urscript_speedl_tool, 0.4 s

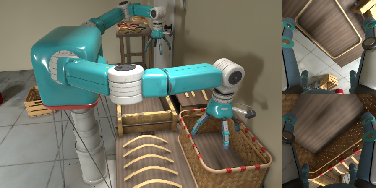R 237 462 550, -1 100 1, -100 -1 -10, 126, tips 0 -76 121, 76 0 122, 0 76 122, -76 0 122. L 93 400 1264, 0 100 0, 17 0 -99, 126, tips 0 78 120, 78 0 120, 0 -77 120, -77 0 120. Base. Camera 628, -2 49 87, 100 3 0

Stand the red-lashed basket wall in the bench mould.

speedl(in_tool([-0.052, -0.055, 0.024, -0.01, 0.00, -0.04]), a=5) # right
rq_move(0) # right
set_thumb([0.000, 0.000, 0.000]) # right
set_index([0.000, 0.000, 0.000]) # right
set_middle([0.000, 0.000, 0.000]) # right
set_ring([0.000, 0.000, 0.000]) # right
speedl(in_tool([0.000, 0.000, 0.000, 0.00, 0.00, 0.00]), a=5) # left
rq_move(0) # left
set_thumb([0.000, 0.000, 0.000]) # left
set_index([0.000, 0.000, 0.000]) # left
set_middle([0.000, 0.000, 0.000]) # left
set_ring([0.000, 0.000, 0.000]) # left
set_base([0.000, 0.000, 0.000])
